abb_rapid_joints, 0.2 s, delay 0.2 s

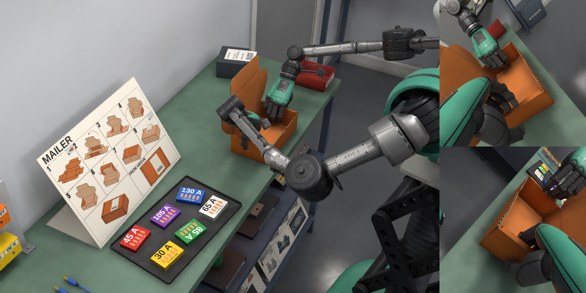R joints 65 10 -77 34 108 -67 -92, 547 -38 902, 5 2 -100, -20 98 0, 3, tips 16 44 121, 21 62 124, 4 63 123, -13 63 121, -27 64 109. L joints 42 41 -42 78 86 -73 -63, 508 193 963, 3 -1 -100, -19 98 -2, 32, tips 15 -24 124, 22 -70 125, 4 -70 125, -13 -71 121, -28 -73 109. Torso joints 392. Base. Camera -253 1230 2043, 49 -58 -65, -77 -64 -1
T_ROB_R: MoveAbsJ [65.1,9.7,-76.6,33.8,107.5,-67.1,-91.6], vmax, fine, tool0;
T_ROB_R: g_MoveTo 3.3;
T_ROB_R: Set_thumb [15.9,44.4,121.1];
T_ROB_R: Set_index [20.8,62.4,123.5];
T_ROB_R: Set_middle [3.6,63.0,123.3];
T_ROB_R: Set_ring [-12.6,62.8,121.0];
T_ROB_R: Set_little [-27.0,64.0,108.6];
T_ROB_L: MoveAbsJ [42.4,40.5,-41.6,77.6,86.3,-72.7,-63.3], vmax, fine, tool0;
T_ROB_L: g_MoveTo 31.6;
T_ROB_L: Set_thumb [14.7,-23.5,124.1];
T_ROB_L: Set_index [21.5,-69.8,124.7];
T_ROB_L: Set_middle [3.5,-70.5,124.5];
T_ROB_L: Set_ring [-12.6,-71.0,121.4];
T_ROB_L: Set_little [-27.9,-72.9,109.3];
Set_torso [392.0];
Set_base [0.0,0.0,0.0];

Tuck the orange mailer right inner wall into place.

T_ROB_R: MoveAbsJ [64.9,10.2,-76.9,35.2,107.1,-66.7,-90.5], vmax, fine, tool0;
T_ROB_R: g_MoveTo 0.0;
T_ROB_R: Set_thumb [19.8,72.3,105.2];
T_ROB_R: Set_index [20.3,48.5,118.6];
T_ROB_R: Set_middle [3.9,57.8,121.8];
T_ROB_R: Set_ring [-12.2,59.3,119.5];
T_ROB_R: Set_little [-27.1,63.9,108.6];
T_ROB_L: MoveAbsJ [37.1,46.9,-40.1,92.7,81.7,-62.0,-43.0], vmax, fine, tool0;
T_ROB_L: g_MoveTo 23.8;
T_ROB_L: Set_thumb [14.8,-27.4,123.9];
T_ROB_L: Set_index [20.8,-68.1,125.6];
T_ROB_L: Set_middle [4.4,-67.5,125.4];
T_ROB_L: Set_ring [-12.6,-64.6,121.4];
T_ROB_L: Set_little [-27.9,-67.9,109.3];
Set_torso [390.8];
Set_base [0.0,0.1,0.0];
